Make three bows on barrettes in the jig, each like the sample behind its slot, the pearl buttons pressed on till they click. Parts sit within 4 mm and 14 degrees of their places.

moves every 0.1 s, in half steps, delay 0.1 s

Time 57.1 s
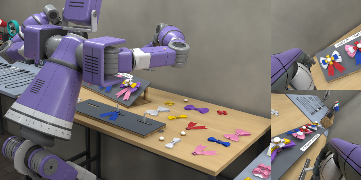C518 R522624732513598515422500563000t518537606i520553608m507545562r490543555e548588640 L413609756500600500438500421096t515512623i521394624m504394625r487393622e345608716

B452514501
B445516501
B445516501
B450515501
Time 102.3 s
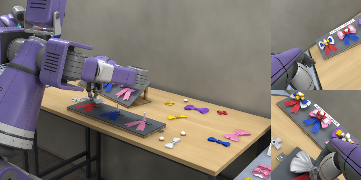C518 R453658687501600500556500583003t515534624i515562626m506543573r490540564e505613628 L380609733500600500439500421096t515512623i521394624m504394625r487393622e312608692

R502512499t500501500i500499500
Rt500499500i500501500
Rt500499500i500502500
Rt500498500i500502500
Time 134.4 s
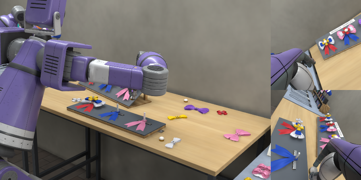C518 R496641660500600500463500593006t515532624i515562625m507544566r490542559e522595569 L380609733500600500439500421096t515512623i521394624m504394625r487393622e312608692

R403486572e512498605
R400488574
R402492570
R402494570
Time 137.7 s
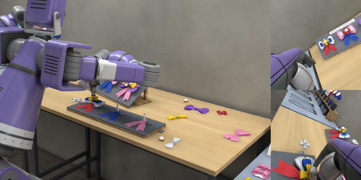C518 R453648688500600500464500593006t516533624i515562625m507545565r490542558e516602613 L380609733500600500439500421096t515512623i521394624m504394625r487393622e312608692

R504480523t500504499i501495499
R501492518i501496499m500499501r500500501
R501498506500498500500m500499502r500499502
hold
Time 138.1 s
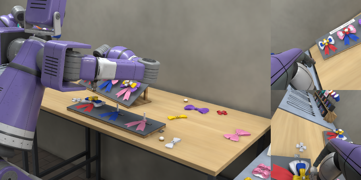C518 R454645691500600500463500593006t516532624i516562626m507545565r490542558e516600615 L380609733500600500439500421096t515512623i521394624m504394625r487393622e312608692

R501500502500500500500m500500502r500499502
R501500502
R499500498
R499506491
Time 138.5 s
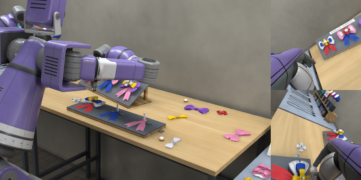C518 R454645691500600500463500593006t516532624i516562626m507544567r490541560e516600615 L380609733500600500439500421096t515512623i521394624m504394625r487393622e312608692

R497512483500502500500
R496514481e506502487
R495514484
R497514490
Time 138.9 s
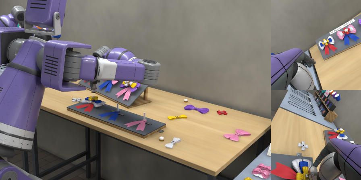C518 R453646688500600500464500593006t516532624i516562626m507544567r490541560e516601613 L380609733500600500439500421096t515512623i521394624m504394625r487393622e312608692

R500514496
R502512499
R501510502
R501510502
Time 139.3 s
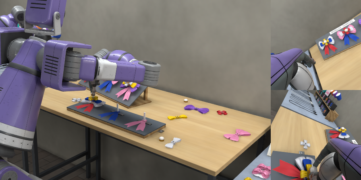C518 R453649687500600500464500593006t516532624i516562626m507544567r490541560e517602612 L380609733500600500439500421096t515512623i521394624m504394625r487393622e312608692

R500510500
hold
hold
hold
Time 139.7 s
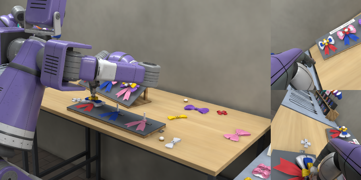C518 R453651687500600500464500593006t516532624i516562626m507544567r490541560e516603612 L380609733500600500439500421096t515512623i521394624m504394625r487393622e312608692

Rt500502500i500498500
Rt499500500i500499500
Rt500499500i500501500
Rt500498500i500502500
Rt501498500i500503500
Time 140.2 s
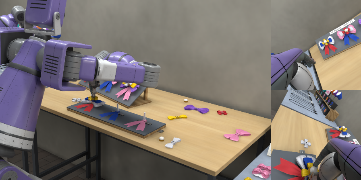C518 R453651687500600500464500593007t516531624i516563626m507544568r490541560e516603612 L380609733500600500439500421096t515512623i521394624m504394625r487393622e312608692

Rt500497500i500503500
Rt500495500i500504500m500500502r500499502
Rt499496500r500499504
Ri499502500m499501503r500499504
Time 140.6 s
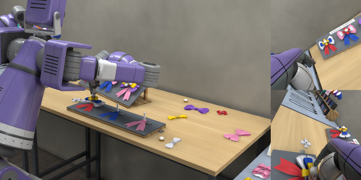C518 R453651687500600500464500593014t516527624i516567626m507544569r490541561e516603612 L380609733500600500439500421096t515512623i521394624m504394625r487393622e312608692

Rm499500502r500500503
Rt500499500m500500502r500500502
Rm500500502
R500494500m500500502r500500501
R500484500m500500502
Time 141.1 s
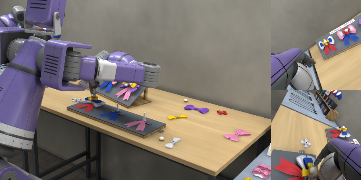C518 R453651687500600500464500593016t515525624i515569626m506544571r490540565e516603612 L380609733500600500439500421096t515512623i521394624m504394625r487393622e312608692

R500482500t500505500i501493500m500499502
R501492502
R504498502t500505500i501493500
Rt500504500i500493500
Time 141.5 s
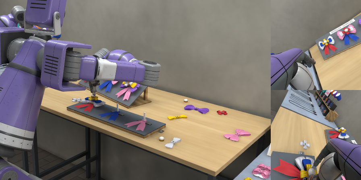C518 R453648687500600500464500593011t515528624i516564626m506543574r490540566e517602612 L380609733500600500439500421096t515512623i521394624m504394625r487393622e312608692

R500504500t500504500i500494500
R500512500t500504500
R499516498t499504500
R499518498t499505500
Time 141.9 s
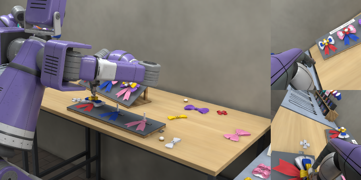C518 R453650688500600500464500593002t515533624i516557626m506543574r490540566e516603612 L380609733500600500439500421096t515512623i521394624m504394625r487393622e312608692

R501520497t500505499i501493498
R501524497t501506497i501491497m500500498r500500498
R502526496
Rt501507498m500500497r500500497
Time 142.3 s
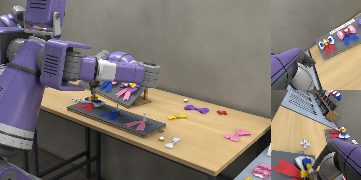C518 R453650688500600501464499593000t515534625i516555626m506543574r490540566e516604612 L380609733500600500439500421096t515512623i521394624m504394625r487393622e312608692

R502518496i501493498r500501498
R502508496
R502502499t500504499i500497499
R502496499t500499500i500500499m500500501r500499501
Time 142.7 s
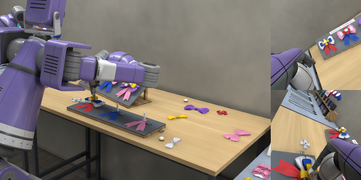C518 R453650688500600501464499593000t515534624i516555625m506543571r490541563e516604612 L380609733500600500439500421096t515512623i521394624m504394625r487393622e312609692

R502492499t500498500i500501500
R502490499t500497500i500502500
R500492500t500496500i499505501r500500501
Ri499507500m500500501r500500502
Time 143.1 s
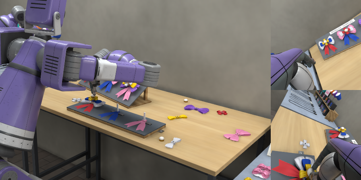C518 R453649687500600500464500593002t515532624i516555625m506543572r490540563e517603612 L380609733500600500439500421096t515512623i521394624m504394625r487393622e312608692

Rt500499500i499507500m500500502
hold
Rr500500501
Rt500505500i500496500m500500501
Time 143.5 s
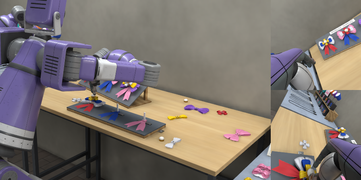C518 R453648687500600500464500593008t515530624i515562625m506543574r490540565e516602612 L380609733500600500439500421096t515512623i521394624m504394625r487393622e312608692

hold
R500502500t500505500
Rt500504500i500496500
Rt501504499i501495499
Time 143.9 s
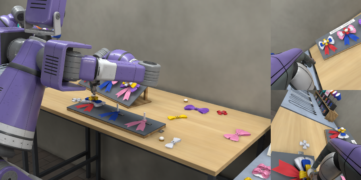C518 R453648687500600500464500593002t515534624i516559625m506543574r490540566e516602612 L380609733500600500439500421096t515512623i521394624m504394625r487393622e312608692

Rt502519493i503480492m500500497r500501498
Rt500502499i500497499m499500500r500501500
Rt501514494i502487494m500500498r500500498
Rt499496502i499505502m500500501r500500501
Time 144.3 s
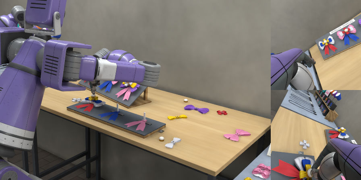C518 R453648687500600500464500593000t515540623i517552624m506543573r490541565e516602612 L380609733500600500439500421096t515512623i521394624m504394625r487393622e312608692

Rt500498501i500503501
Ri500502501m500500499r500500499
Rt500502499i500499499m500500501r500500501
R500504500t500499501i499502501
R500510500
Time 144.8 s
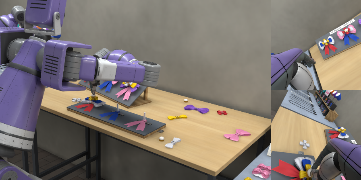C518 R453648687500600500464500593000t515539623i517553624m506543573r490540565e516602612 L380609733500600500439500421096t515512623i521394624m504394625r487393622e312608692

R499518498e501504497
R501524497e499506498
R501530497
R501534497i500499500
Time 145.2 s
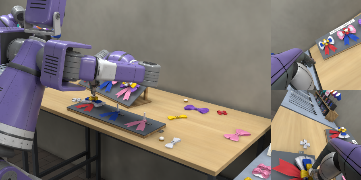C518 R453650687500600501464499593000t514539624i516557626m506543574r490541566e517603612 L380608733500600500439500421096t515512623i521394624m504394625r487393622e312608692

R500536496
Rt502498501
R502528499
R503514501t503497501i500498499
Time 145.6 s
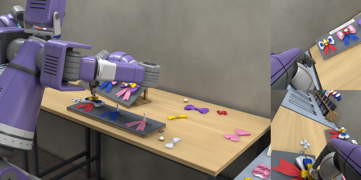C518 R453650687500600501464499593000t514539624i516557626m506543574r490541566e516603612 L380609733500600500439500421096t515512623i521394624m504394625r487393622e312609692

R503504501t503491501i500504499
R501496502t502487501i499507499
R500492500t502487501i499509499
R500490500t500494500i499505500
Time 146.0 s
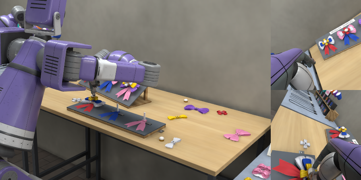C518 R453649688500600500464500593007t516530625i516561625m506544574r490541566e516603612 L380609733500600500439500421096t515512623i521394624m504394625r487393622e312609693

R500492500t499501500i500501501
Rt499504500
R500498500
hold
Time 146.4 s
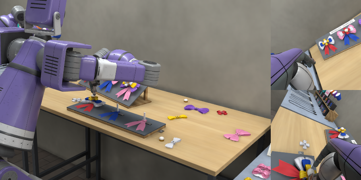C518 R453648687500600500464500593010t516529625i515564626m506543574r490541566e517602612 L380609733500600500439500421096t515512623i521394624m504394625r487393622e312608692

hold
R503490498500502500500t499497500i499503500
R510480497500506500500
R529484490499516503500
R552496482498526504500i500501500
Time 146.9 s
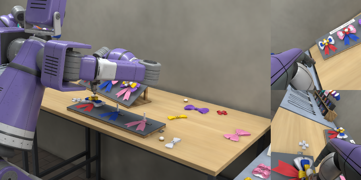C518 R455645687500600500467500594012t515528625i515565626m506544574r490541566e518601610 L380609733500600500439500421096t515512623i521394624m504394625r487393622e312608692

R577504473499540505500e521496434
R599508466500552507500e521496418
R608510463500558507500
R611510459500558507500
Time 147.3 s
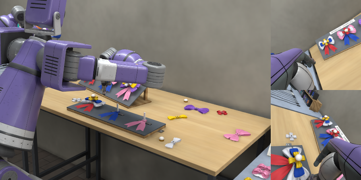C518 R472646681495600500498500600013t515527625i515566626m506544574r490541566e522600594 L380609733500600500439500421096t515512623i521394624m504394625r487393622e312609692

R612512458501558509500
R612512458502560508500
R614512460503560505500e497494429
R612510461503558505500e496486439
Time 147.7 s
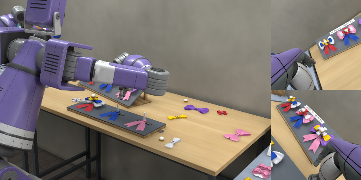C518 R493648673490599504536500593013t515527625i515566626m506544574r490541566e522601580 L380609733500600500439500421096t515512623i521394624m504394625r487393622e312609692

R614510460504560507500
R612512458506560506500
R611512456505560504500
R611512456505560504500
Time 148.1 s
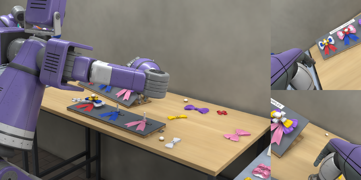C518 R517651665488599512572500569013t515527625i515566626m506544574r490541566e521599567 L380609733500600500439500421096t515512623i521394624m504394625r487393622e312609692

R612512458507560503500
R609510460508558502500
R608510458508558502500e499496494
R608510458507560500500e501496502
